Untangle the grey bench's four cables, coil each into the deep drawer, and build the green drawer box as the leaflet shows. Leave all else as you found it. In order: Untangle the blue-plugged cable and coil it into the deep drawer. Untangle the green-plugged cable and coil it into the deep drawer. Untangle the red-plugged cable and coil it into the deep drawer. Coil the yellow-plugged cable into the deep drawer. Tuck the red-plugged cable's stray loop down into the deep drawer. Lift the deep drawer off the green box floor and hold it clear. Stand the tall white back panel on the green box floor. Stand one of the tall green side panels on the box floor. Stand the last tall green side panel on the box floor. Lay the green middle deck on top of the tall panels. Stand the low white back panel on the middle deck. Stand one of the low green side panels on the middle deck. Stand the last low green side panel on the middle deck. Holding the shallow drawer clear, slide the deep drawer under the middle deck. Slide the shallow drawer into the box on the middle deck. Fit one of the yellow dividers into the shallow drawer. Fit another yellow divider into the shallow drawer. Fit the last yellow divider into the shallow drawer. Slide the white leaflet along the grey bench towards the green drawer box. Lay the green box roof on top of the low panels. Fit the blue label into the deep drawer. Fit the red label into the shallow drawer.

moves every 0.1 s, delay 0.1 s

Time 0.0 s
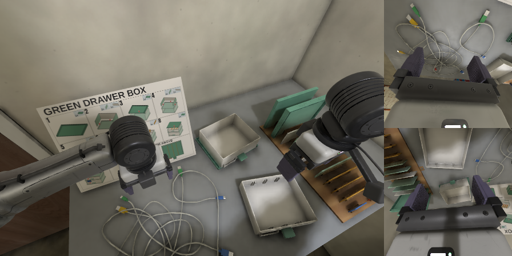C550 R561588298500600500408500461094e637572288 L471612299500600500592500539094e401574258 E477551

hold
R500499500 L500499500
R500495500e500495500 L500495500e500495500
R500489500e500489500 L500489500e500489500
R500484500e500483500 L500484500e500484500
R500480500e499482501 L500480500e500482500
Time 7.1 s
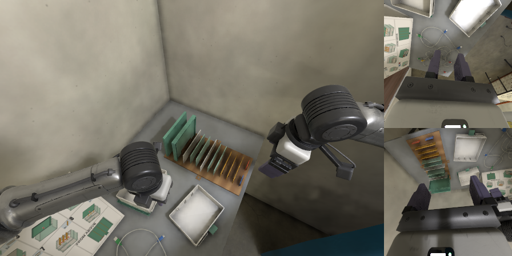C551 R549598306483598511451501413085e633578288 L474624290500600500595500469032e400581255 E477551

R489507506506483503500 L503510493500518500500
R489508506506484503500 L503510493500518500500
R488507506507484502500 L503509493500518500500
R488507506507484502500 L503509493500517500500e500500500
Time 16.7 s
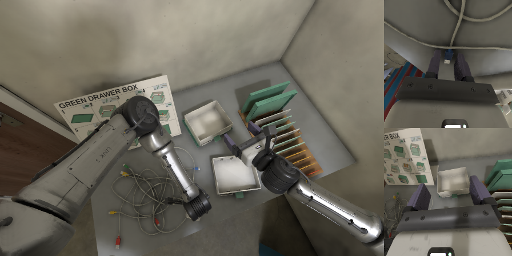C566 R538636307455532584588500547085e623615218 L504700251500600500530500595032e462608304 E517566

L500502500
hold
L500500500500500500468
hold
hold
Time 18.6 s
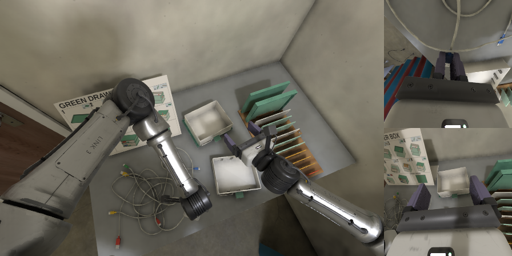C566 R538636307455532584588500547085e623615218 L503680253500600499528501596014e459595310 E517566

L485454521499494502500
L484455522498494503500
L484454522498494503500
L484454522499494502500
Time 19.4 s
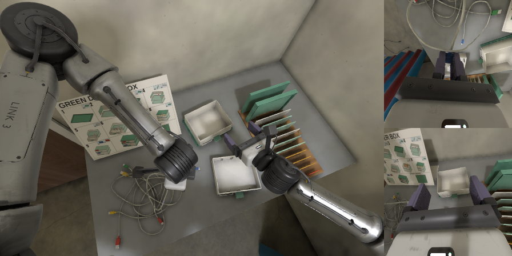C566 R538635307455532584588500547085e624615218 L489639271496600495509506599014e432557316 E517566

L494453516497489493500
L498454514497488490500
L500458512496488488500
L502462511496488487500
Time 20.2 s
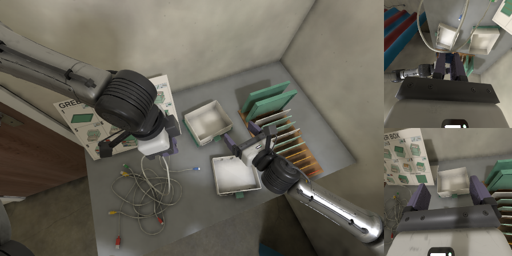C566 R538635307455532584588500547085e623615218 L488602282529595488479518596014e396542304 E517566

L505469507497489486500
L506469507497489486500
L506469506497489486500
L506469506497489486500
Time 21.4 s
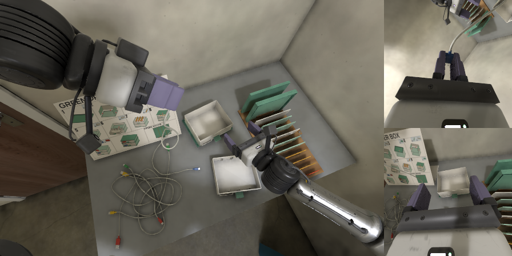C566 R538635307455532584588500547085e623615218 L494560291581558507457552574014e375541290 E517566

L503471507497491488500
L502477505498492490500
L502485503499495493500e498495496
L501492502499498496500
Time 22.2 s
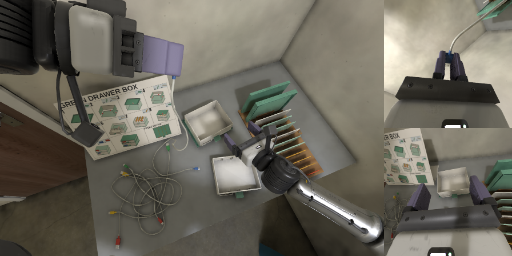C566 R538635307455532584588500547085e623615218 L496546295590540518458564564014e373539287 E517566

hold
hold
hold
hold
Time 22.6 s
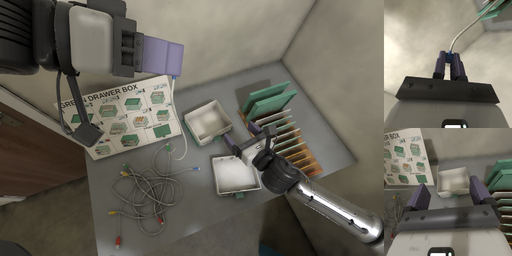C566 R538635307455532584588500547085e623615218 L496546295590540518458564564014e373539287 E517566

L503488506503497498500
L505475513505495494500
L507463519507494491500
L508455523509493489500
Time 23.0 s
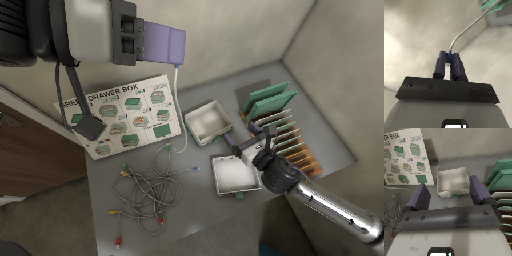C566 R538635307455532584588500547085e623615218 L497541297591536523459563565014e374537287 E517566

L509450524510492488500e510487503
L509449525510492487500e512487504
L508449525511492487500e514489506
L508449525511492488500
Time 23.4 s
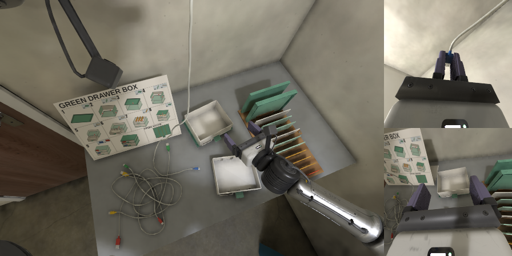C566 R538635307455532584588500547085e623615218 L501520308592516536462561570014e379532289 E517566

L508449525510492488500
L508449525510492487500
L508449524510492488500
L509450523509493490500
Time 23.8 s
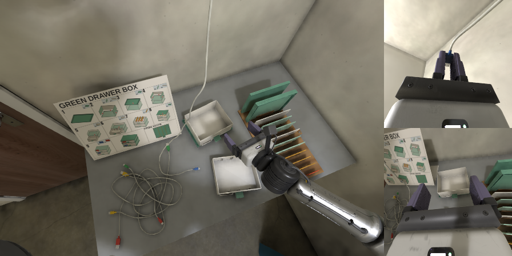C566 R538635307455532584588500547085e623615218 L504498319588493548464556575014e387528293 E517566

L510449521509496493500
L512450519508498497500
L513451517507500501500
L515453515506502503500
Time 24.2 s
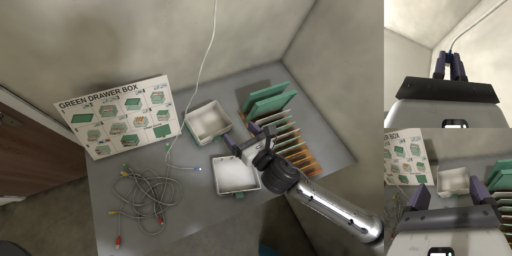C566 R538635307455532584588500547085e623615218 L509475328583478551464550579014e398521295 E517566

L514455513505503505500e526468487
L513459511504503507500e530478494
L512459509504503506500e535486501
L512454509506502503500e541489503
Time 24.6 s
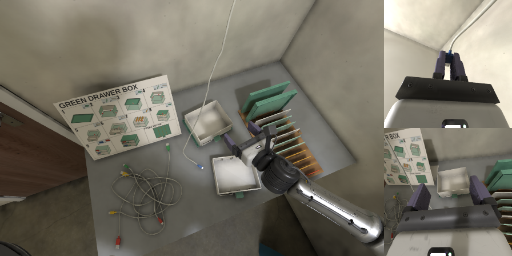C566 R538635307455532584588500547085e623615218 L515456334586480546464541584014e410509291 E517566

L509451509508499498500e540489500
L504452507509495492500e531487494
L498456506509492488500e521485489
L496459504510491486500e516485487
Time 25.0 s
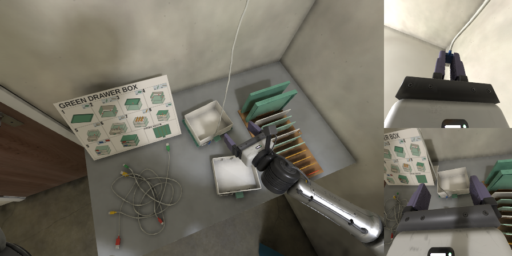C566 R538635307455532584588500547085e623615218 L519435338586474545464532587014e426504291 E517566

L495462504510491486500e516485486
L495462504509491486500e518485484
L495463503509492486500e522487486
L495465501509493487500
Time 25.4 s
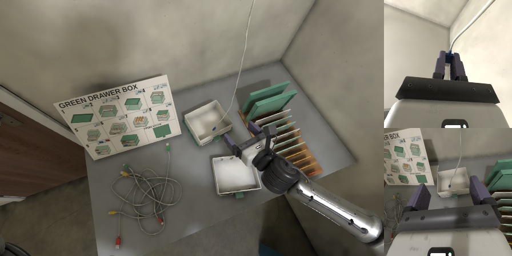C566 R538635307455532584588500547085e623615218 L517418340571451550458528586014e434497285 E517566

L496470502508494489500
L497477503506495491500
L498485502503496494500
L499493501501498497500
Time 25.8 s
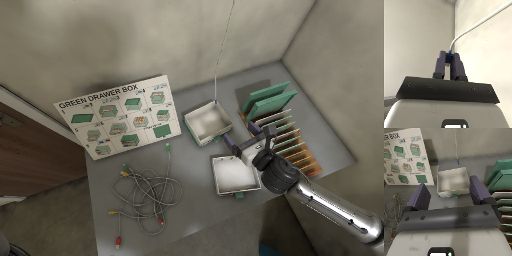C566 R538635307455532584588500547085e623615218 L515406340558435549455525586014e445496283 E517566

hold
hold
hold
hold
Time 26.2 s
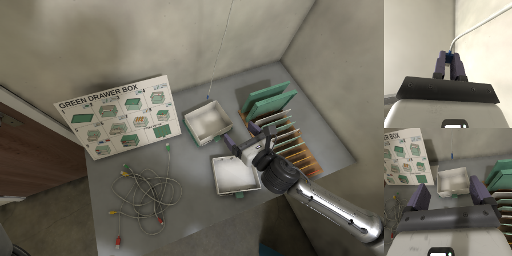C566 R538635307455532584588500547085e623615218 L515404340555433550454525585014e448496283 E517566

hold
hold
hold
hold
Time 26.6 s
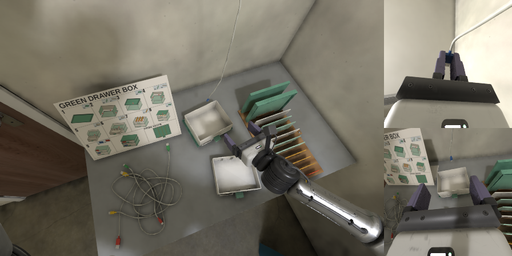C566 R538635307455532584588500547085e623615218 L515404340555433550454525585014e448496283 E517566

hold
hold
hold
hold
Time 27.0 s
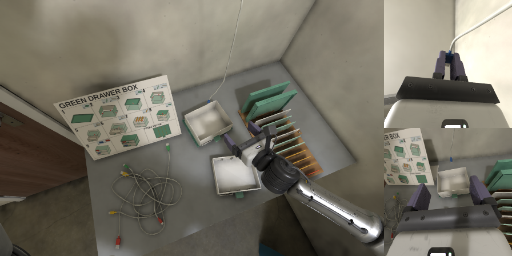C566 R538635307455532584588500547085e623615218 L515404340555433550454525585014e448496283 E517566

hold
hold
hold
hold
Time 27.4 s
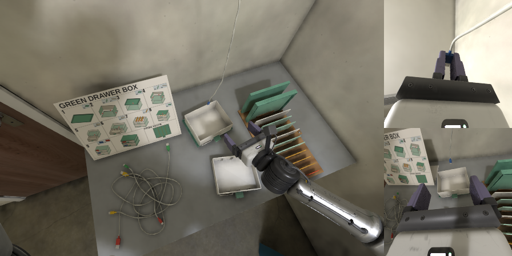C566 R538635307455532584588500547085e623615218 L515404340555433550454525585014e448496283 E517566

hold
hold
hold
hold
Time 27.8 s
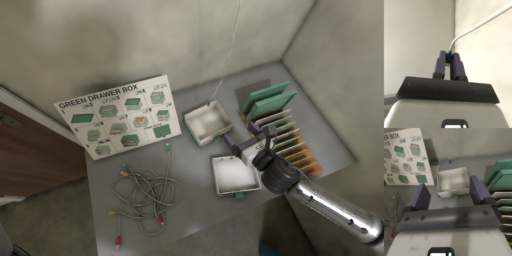C566 R538635307455532584588500547085e623615218 L515404340555433550454525585014e448496283 E517566

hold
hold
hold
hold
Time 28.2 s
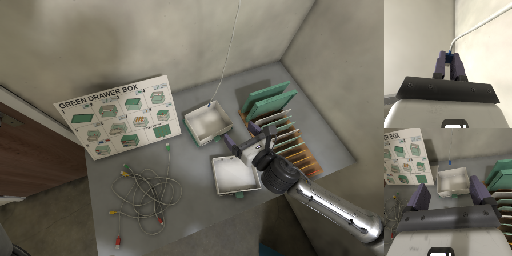C566 R538635307455532584588500547085e623615218 L515404340555433550454525585014e448496283 E517566

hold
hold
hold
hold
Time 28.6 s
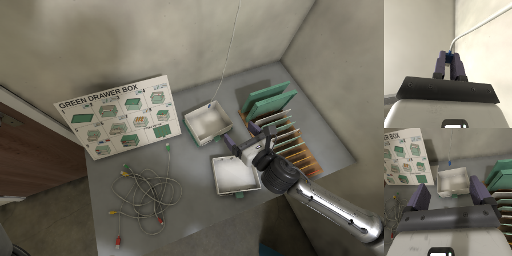C566 R538635307455532584588500547085e623615218 L515404340555433550454525585014e448496283 E517566

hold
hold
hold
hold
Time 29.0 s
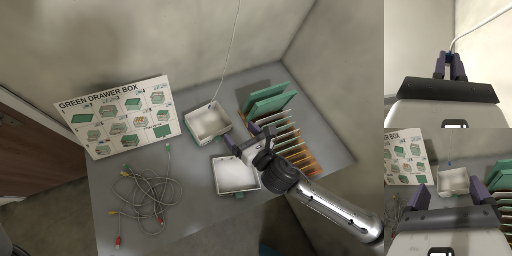C566 R538635307455532584588500547085e623615218 L515404340555433550454525585014e448496283 E517566

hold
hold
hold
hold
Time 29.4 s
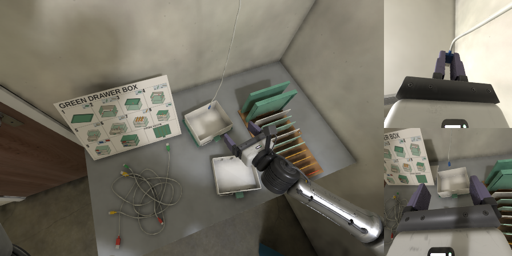C566 R538635307455532584588500547085e623615218 L515404340555433550454525585014e448496283 E517566

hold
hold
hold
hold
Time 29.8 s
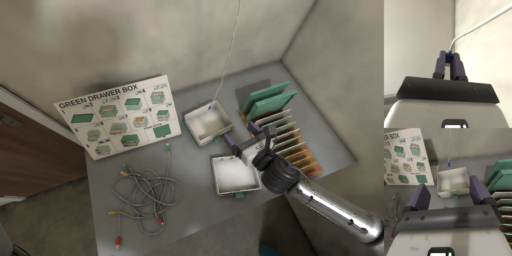C566 R538635307455532584588500547085e623615218 L515404340555433550454525585014e448496283 E517566

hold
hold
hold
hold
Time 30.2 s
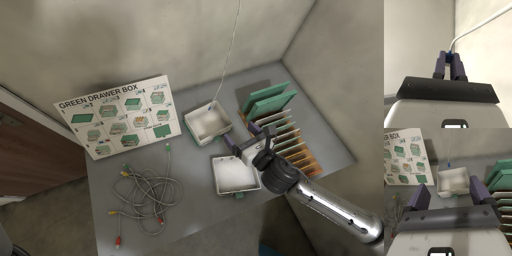C566 R538635307455532584588500547085e623615218 L515404340555433550454525585014e448496283 E517566

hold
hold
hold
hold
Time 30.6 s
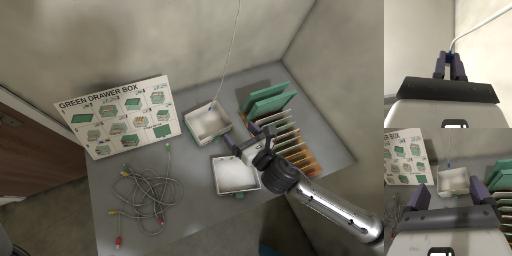C566 R538635307455532584588500547085e623615218 L515404340555433550454525585014e448496283 E517566

R493503509500504500500
R486506519500509500500
R477509527501513500500
R475510532500515500500
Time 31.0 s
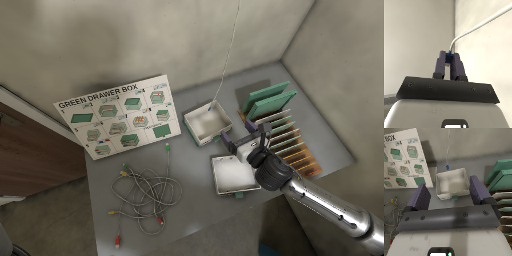C566 R535637311461532586591500541085e619619222 L515404340555433550454525585014e448496283 E517566

R473511534500516500500
R475510532500515500500
R480509524500513500500
R486506517500509500500
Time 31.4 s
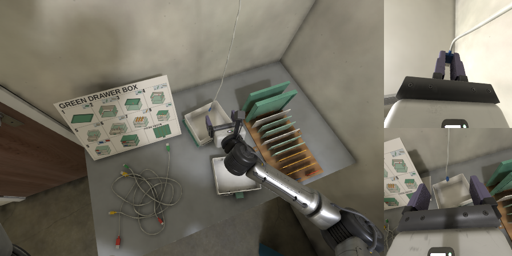C566 R524641325481532593598500520085e599632234 L515404340555433550454525585014e448496283 E517566

R493503509500505500500
R498501503
hold
hold
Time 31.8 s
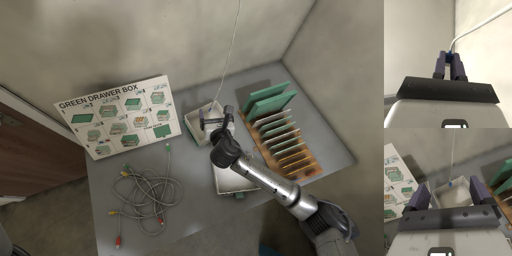C566 R520643330489532594599500511085e591635238 L515404340555433550454525585014e448496283 E517566

hold
R499500511500500500485
R497500523500500500460
R496499533500500500460
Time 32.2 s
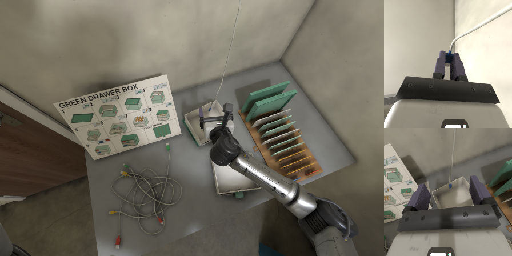C566 R520643333489532594599500511085e591634239 L515404340555433550454525585014e448496283 E517566

R496500536500500500460
R497499531
R497499522500500500460
R499500511500500500460
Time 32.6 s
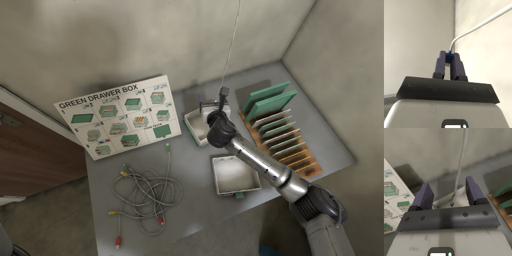C566 R518643347489532594599500511065e585631248 L515404340555433550454525585014e448496283 E517566

hold
R500500500
R500500500500500500460
R500500500500500500466
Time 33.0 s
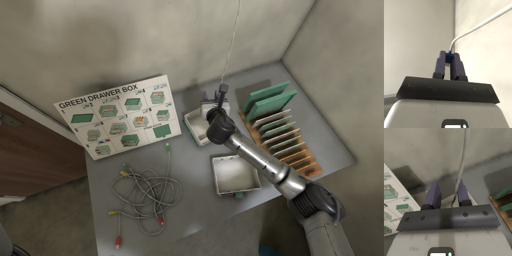C566 R518643349489532594599500511029e583630250 L515404340555433550454525585014e448496283 E517566

hold
hold
hold
hold
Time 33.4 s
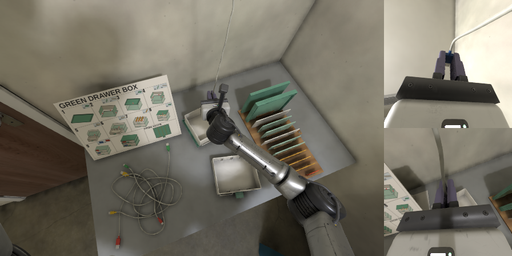C566 R518643349489532594599500511003e583630250 L515404340555433550454525585014e448496283 E517566

hold
hold
R500499500500500500509
hold
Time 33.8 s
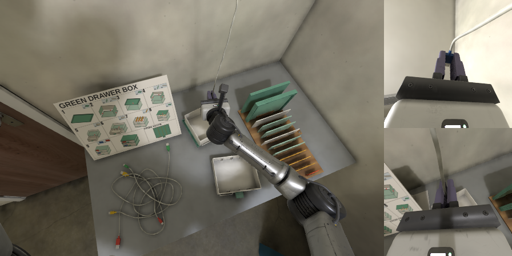C566 R518643349489532594599500511003e583630249 L515404340555433550454525585014e448496283 E517566

hold
hold
hold
hold
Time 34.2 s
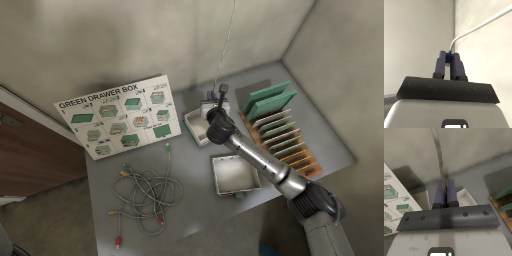C566 R518643349489532594599500511004e583630250 L515404340555433550454525585014e448496283 E517566

hold
R502510503 L502504505
R505519507e495507495 L505509509
R508524508 L507512511499500501500
